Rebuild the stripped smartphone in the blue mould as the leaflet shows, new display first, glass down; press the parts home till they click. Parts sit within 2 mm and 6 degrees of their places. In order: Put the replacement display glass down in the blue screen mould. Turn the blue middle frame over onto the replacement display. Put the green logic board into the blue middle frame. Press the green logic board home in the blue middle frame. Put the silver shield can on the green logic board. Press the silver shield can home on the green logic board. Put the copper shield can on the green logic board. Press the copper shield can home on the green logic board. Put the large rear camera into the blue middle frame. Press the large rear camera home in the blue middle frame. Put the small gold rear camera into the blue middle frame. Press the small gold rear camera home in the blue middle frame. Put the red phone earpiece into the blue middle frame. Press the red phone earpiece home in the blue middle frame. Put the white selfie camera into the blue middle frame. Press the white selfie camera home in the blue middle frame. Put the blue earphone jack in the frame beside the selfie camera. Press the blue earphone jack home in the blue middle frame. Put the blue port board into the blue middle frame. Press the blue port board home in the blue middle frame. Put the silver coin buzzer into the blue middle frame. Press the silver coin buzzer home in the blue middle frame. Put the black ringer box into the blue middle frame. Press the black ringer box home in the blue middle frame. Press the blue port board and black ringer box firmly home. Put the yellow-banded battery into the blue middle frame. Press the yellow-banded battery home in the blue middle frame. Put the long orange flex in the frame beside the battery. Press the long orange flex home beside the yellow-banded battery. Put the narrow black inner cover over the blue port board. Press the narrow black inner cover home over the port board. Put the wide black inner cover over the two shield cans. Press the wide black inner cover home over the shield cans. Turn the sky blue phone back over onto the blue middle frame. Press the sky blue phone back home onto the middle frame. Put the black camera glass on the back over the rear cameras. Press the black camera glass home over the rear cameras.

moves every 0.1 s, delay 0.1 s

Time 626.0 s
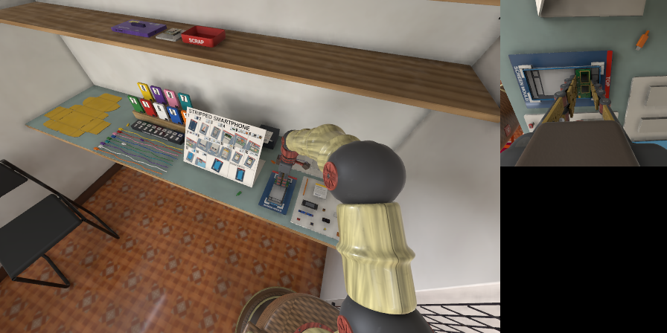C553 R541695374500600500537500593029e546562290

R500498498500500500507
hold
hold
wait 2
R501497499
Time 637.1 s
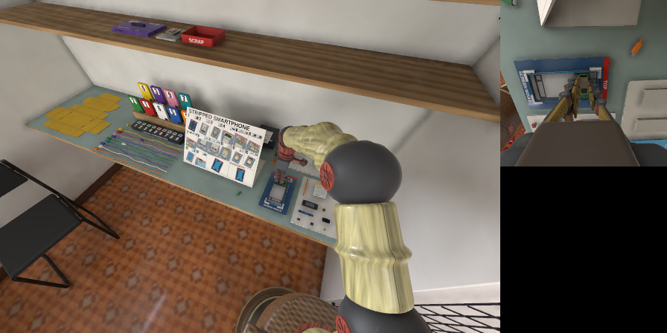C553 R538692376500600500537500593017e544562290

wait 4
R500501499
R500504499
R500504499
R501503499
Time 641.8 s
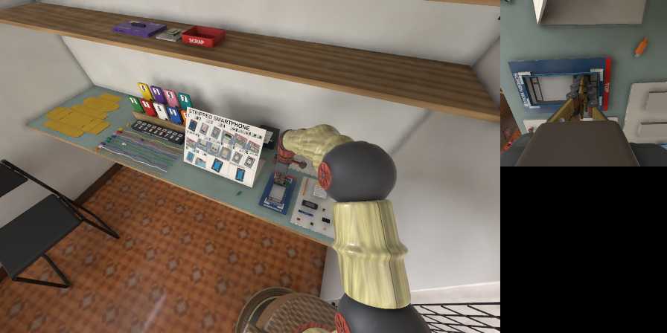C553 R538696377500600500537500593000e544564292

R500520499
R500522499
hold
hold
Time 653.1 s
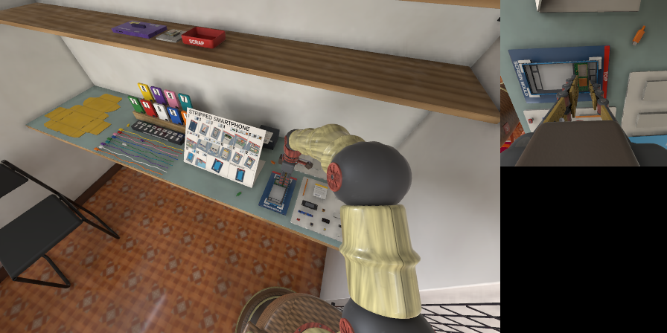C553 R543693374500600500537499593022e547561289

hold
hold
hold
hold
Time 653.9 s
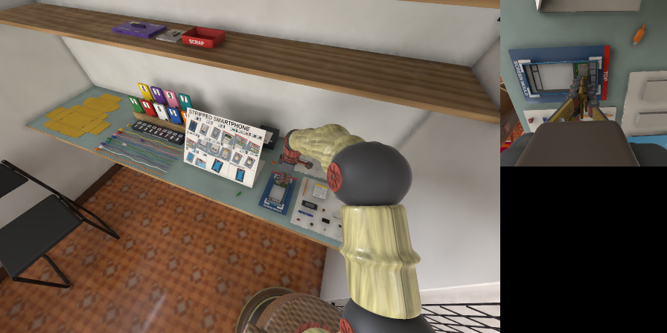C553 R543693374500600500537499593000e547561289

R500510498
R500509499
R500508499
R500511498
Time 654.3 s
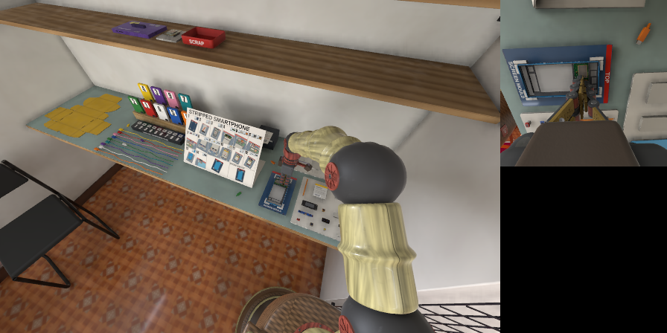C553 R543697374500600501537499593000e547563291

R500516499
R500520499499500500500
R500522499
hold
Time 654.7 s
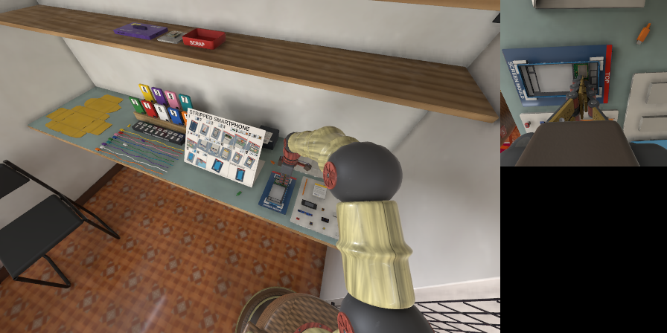C552 R543698377500600501537500593000e547564294

hold
R500508498
R500496498
R500488498
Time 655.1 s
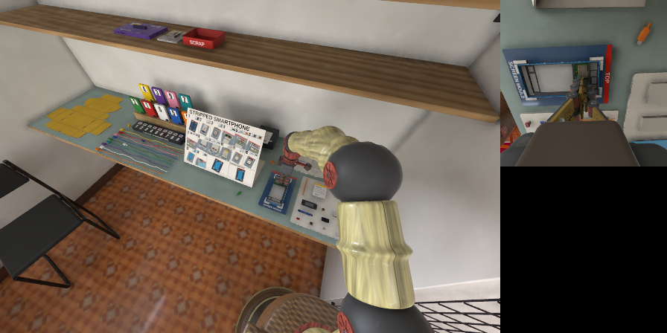C553 R543697375500600500537500593000e547564293

R501483496501500500518
R504480488
R508482480
R513487471
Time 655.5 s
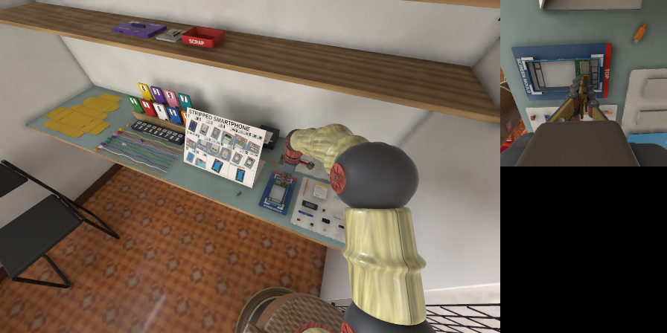C553 R544691371500600500537500593000e547560287

R517492463
R519495458
R520496457
R519498457
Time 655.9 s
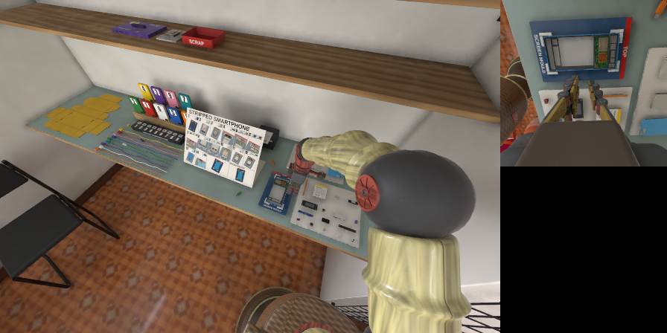C553 R552689356500600501537499593024e550552276

R519499458
R519499457
R520498458
R519499459
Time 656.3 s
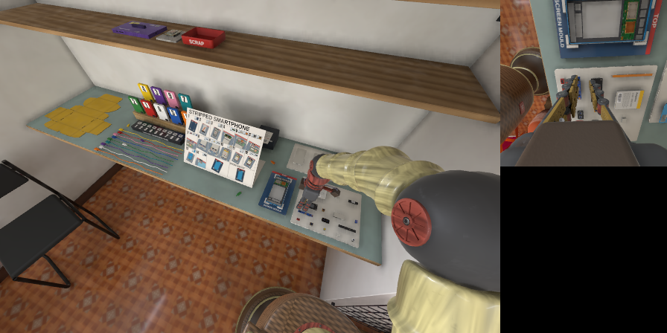C553 R560688338500600501537499593024e553546264

R517499463
R513499470
R509500478
R505502488
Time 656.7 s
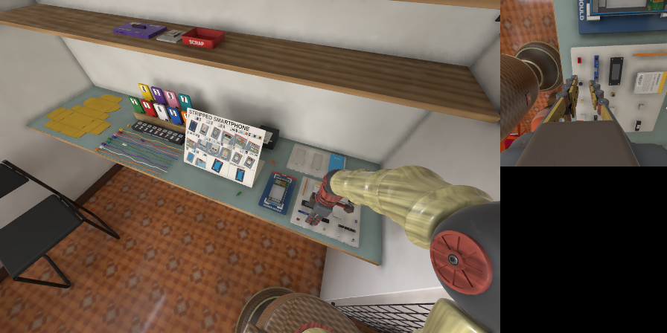C553 R567689324500600501537499593024e555542254

R502504495
R501503499
R501501499
hold
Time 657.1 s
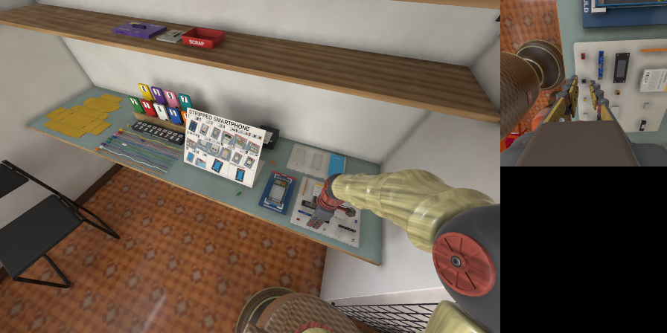C553 R567691322500600500537500593024e556543253

hold
R500499499
hold
hold
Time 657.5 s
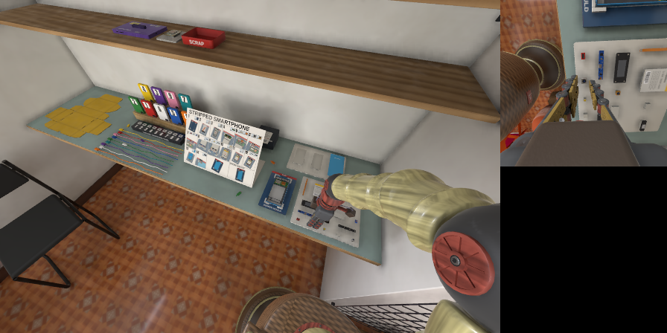C553 R567691322500600500537500593024e556543253

hold
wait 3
R501504499
R501510499
R501511499500499500500
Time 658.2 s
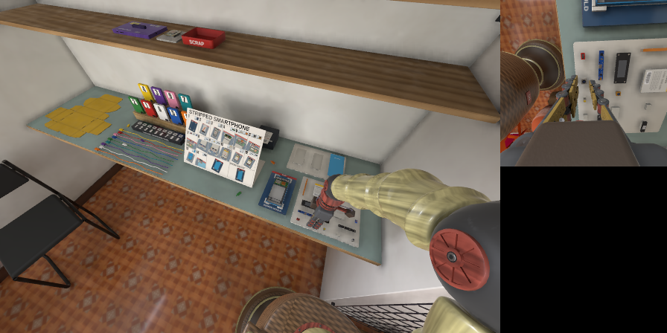C553 R568692322500600500537500593024e556543254

R501508499
R501505498
R501503498
hold
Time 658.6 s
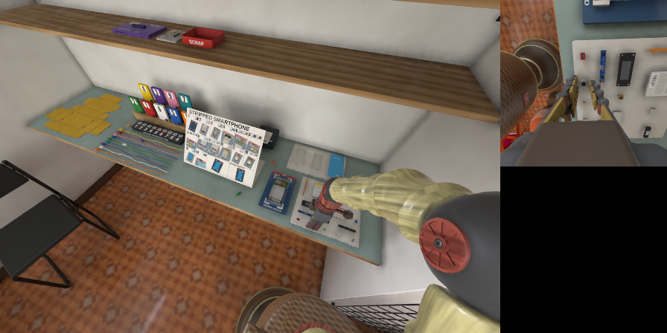C553 R568696322500600500536500593024e557545257

R500499499
hold
R500499499
hold
hold
R500498499500500500486
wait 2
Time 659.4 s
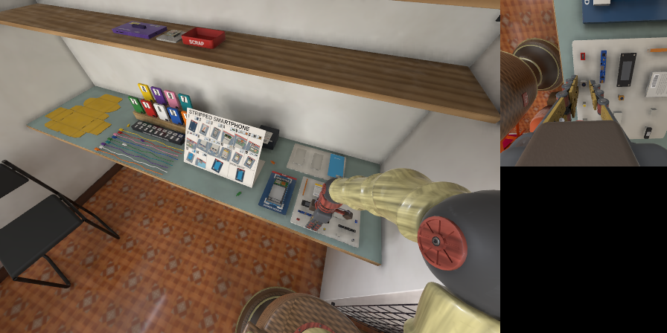C553 R568697322500600500536500593024e557545258

hold
hold
hold
hold
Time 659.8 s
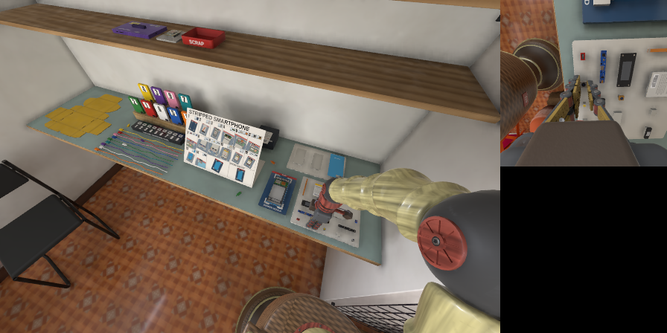C553 R568697322500600500536500593014e557545258

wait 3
R501495499
R500491499
R498486502
R495482508
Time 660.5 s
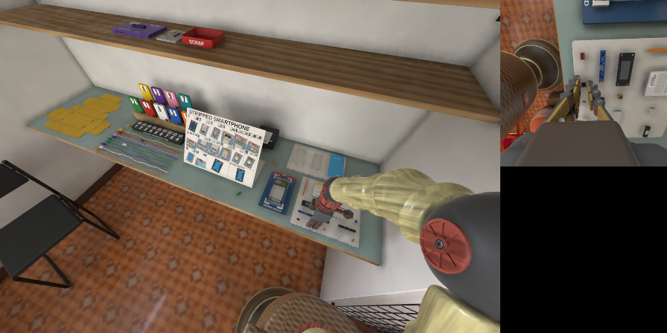C553 R568695322500600500536500593013e557544256

R489483522
R483487534
R479493541
R478497542
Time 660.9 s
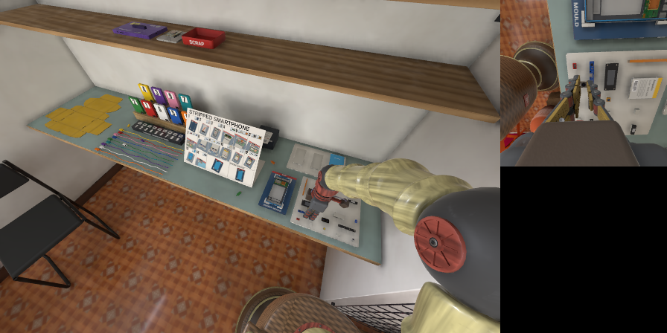C553 R563689331501600500536500593013e554544259

R478498542
R478498543
R478498543
R477498543
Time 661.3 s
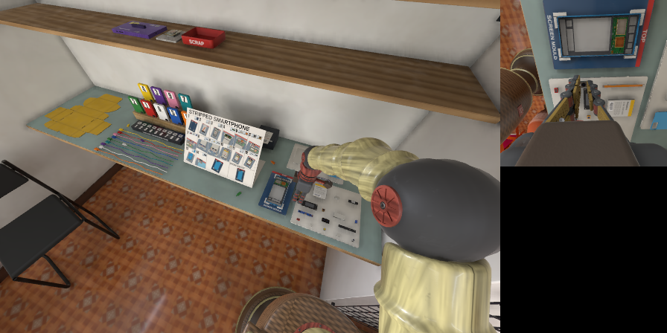C553 R553689350501600499536501593013e551550272

R478498543
R478498543
R480499539501501501500
R482500534
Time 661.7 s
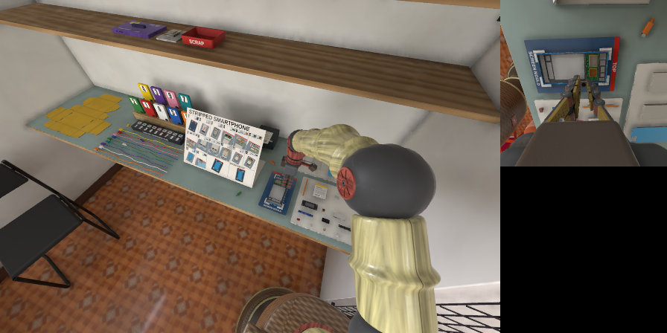C553 R543689369501600499536501593013e547557284

R486502526
R491503518
R496504508
R499504502
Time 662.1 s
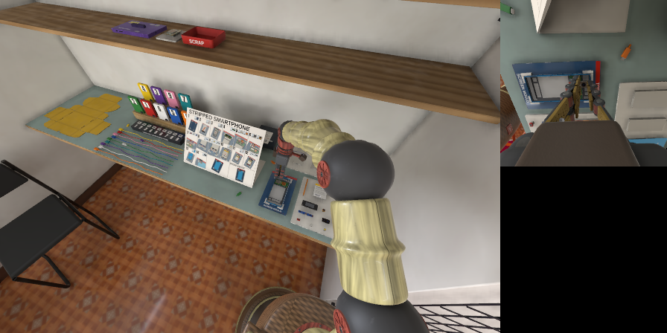C553 R537690381500600499537501593013e544564293

R500504499
hold
R501500499
hold
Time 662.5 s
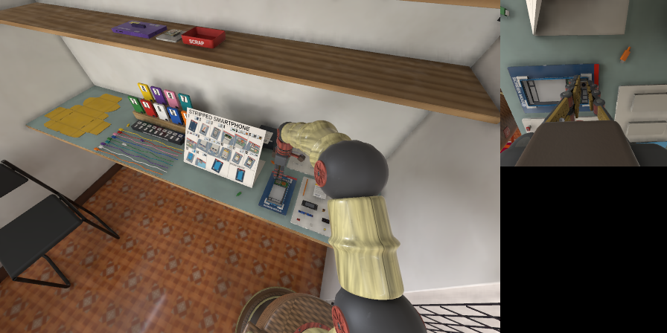C553 R537692383500600500537500593013e544566294

hold
hold
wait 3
R500500498
R501503498
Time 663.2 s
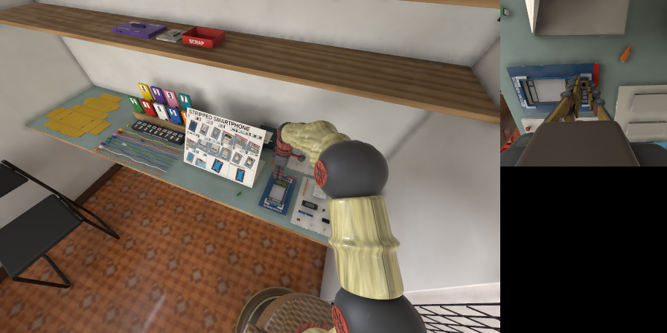C553 R537693383500600500537500593013e544566294

R501504498
R501503499
R500501499
R500500499
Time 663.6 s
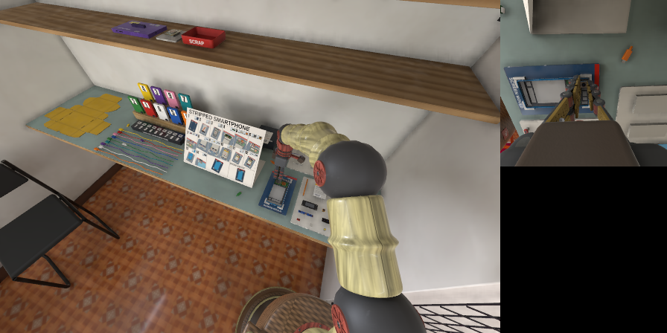C553 R537695382500600500537500593013e544567295

R500500498
hold
hold
hold
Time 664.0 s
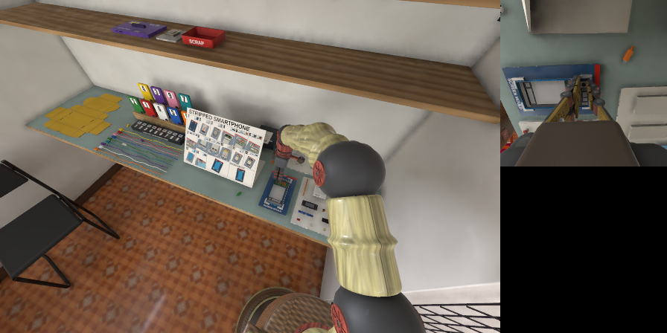C553 R537696382500600500537500593013e544567295

R501498499500500500510
R501498499500500500507
hold
hold
hold
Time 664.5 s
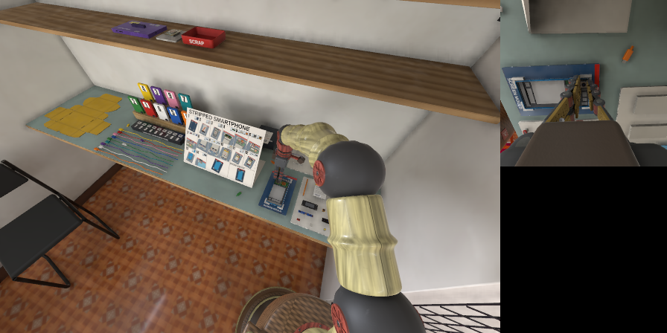C553 R537695382500600500537500593013e544567295

hold
hold
hold
R500497499
R500495499
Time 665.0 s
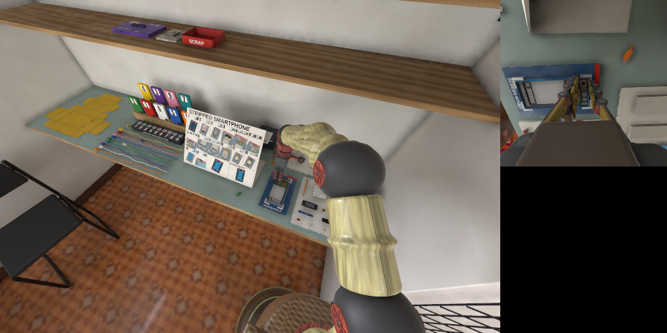C553 R537695382500600500537500593021e544567295

R500493498
R500492498
R500493499
hold
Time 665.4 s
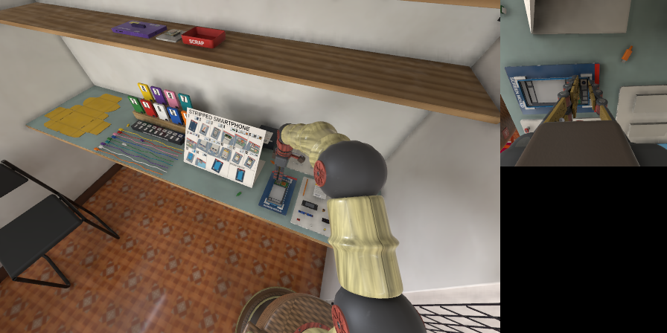C553 R537694382500600500537500593021e544566294

hold
hold
R501497499501500500479
hold
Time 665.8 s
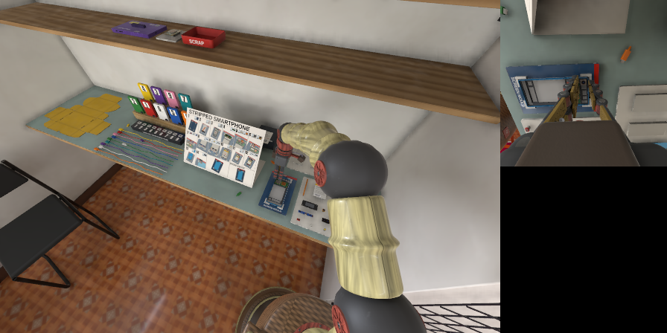C553 R537693382500600500537500593020e544566294

R500498498
hold
hold
hold
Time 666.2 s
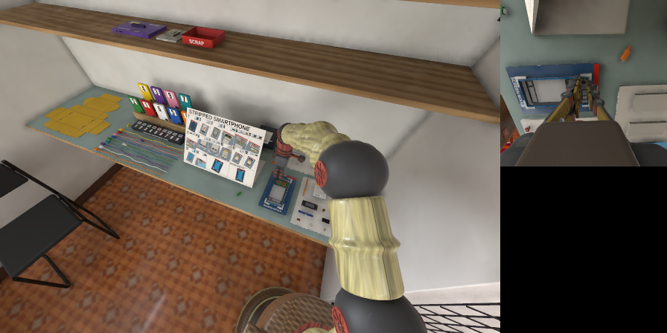C553 R537693382500600500537500593008e544566294

hold
hold
R500498498497500501500
R499498496492500504500
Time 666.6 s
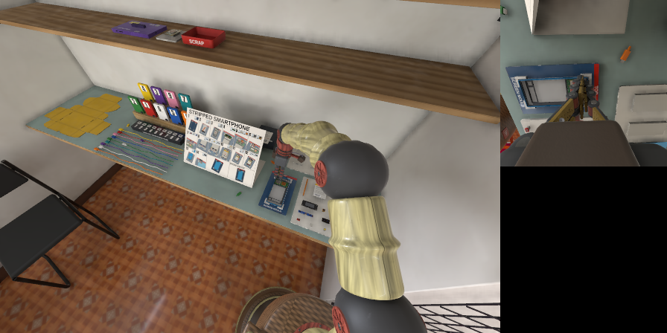C553 R537693382500600500537500593000e544566294

R499501496491500504500
R500506498
R500508498
R500507498
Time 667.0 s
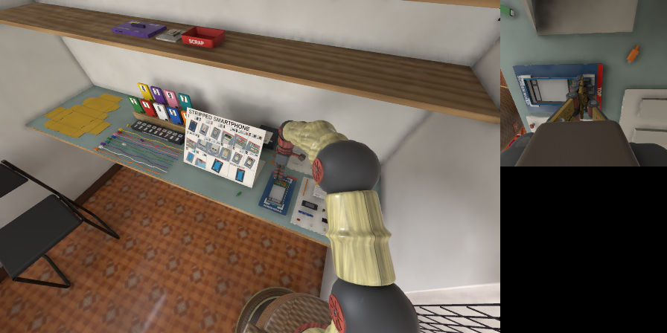C553 R537695381496599490537510592000e545570298

R500508498
R500512498
R500516498
R500519498
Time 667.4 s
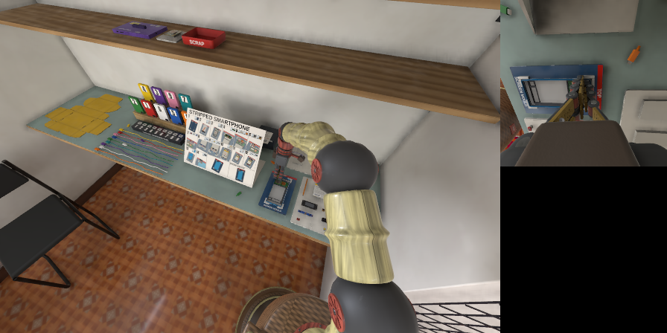C553 R536697383496600492537509592000e545571301

R500521498
hold
hold
R500508497
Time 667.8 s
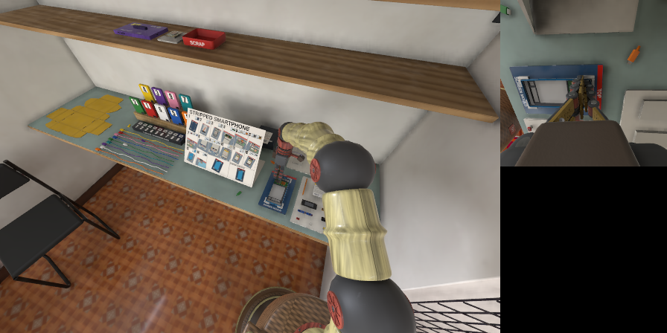C552 R536697385496600491537509592000e545572303

R500495497
R500488497
R502482495500500500522
R507480489501500500500
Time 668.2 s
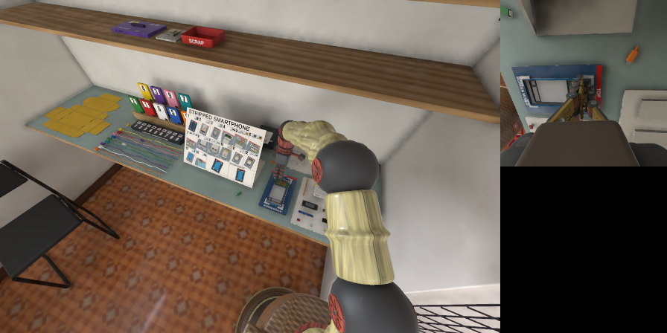C553 R537694381496599490537511592000e545570298

R514483484502500500500
R524489477
R532494471501500499500
R537497467502500499500
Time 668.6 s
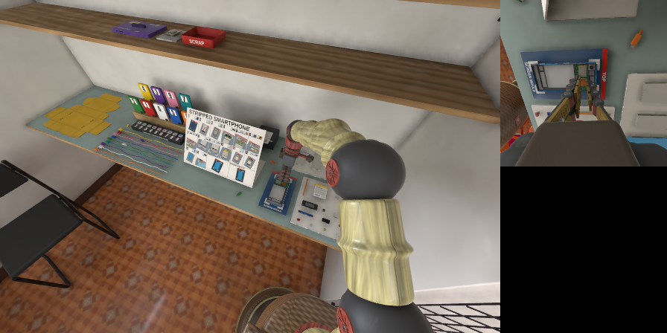C553 R545689374496600492537509592015e548563292

R539497464502500499500
R540497462502500498500
R540498462502500498500
R539499462502500499500
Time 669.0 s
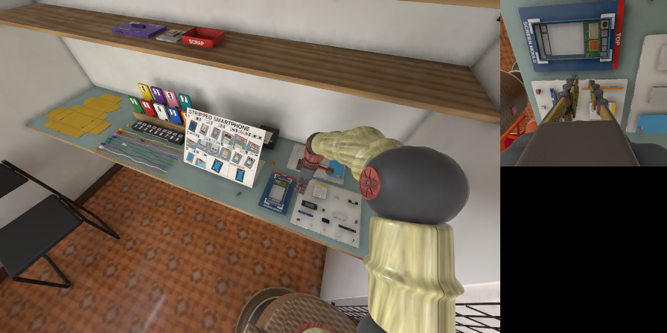C553 R561688359498600496537505593022e555555281

R539499463502500499500
R536498467501500498500
R531499471501500498500
R524499477
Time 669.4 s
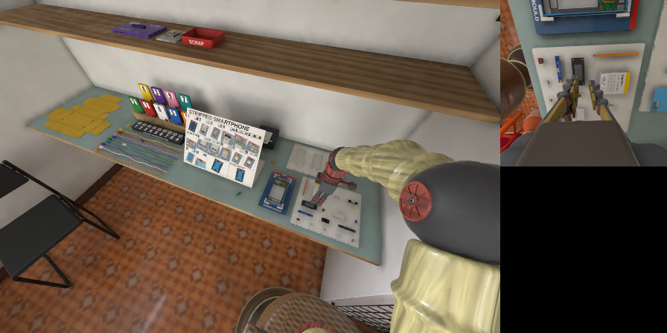C553 R577688345499600499537501593022e560549270

R517499484501500499500
R509502491
R503505496
R501504498
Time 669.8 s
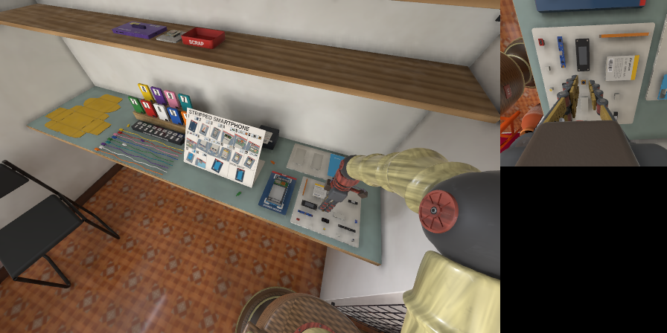C553 R583690339499600501537500593022e563548265

R500501499
R500499499
hold
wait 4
R501504499
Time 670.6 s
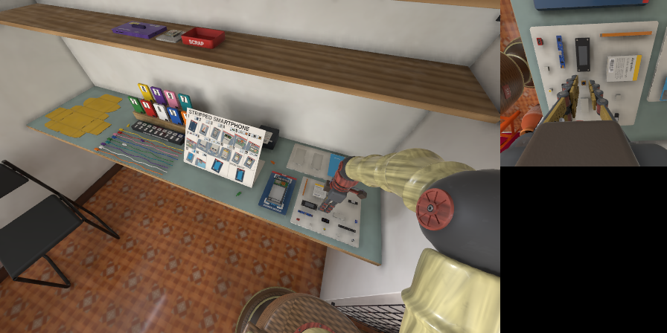C553 R583691339500600500537500593022e563548266

R501510499
R500511499
R500508499
R500505498
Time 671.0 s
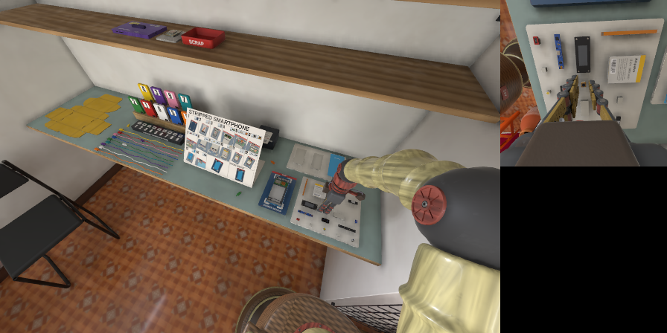C553 R583695339500600500537500593022e564550268

R501503498
R501501499
R500500499
hold
